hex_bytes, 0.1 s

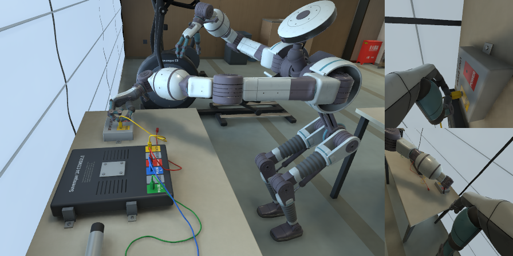R 2 345 1528, 0 100 0, -73 0 -68, 119, tips 21 -14 152, 30 130 154, 6 130 154. L -301 547 1038, 6 54 -84, 99 10 13, 0, tips 24 -46 133, 28 -64 135, 8 -54 90. Base. Camera 635, 2 48 88, 100 -5 0

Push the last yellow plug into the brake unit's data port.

80080080080080080000080080080080080080080080080082C80581F800800800FFF8067F27F68088137F48017FE7EA800800800
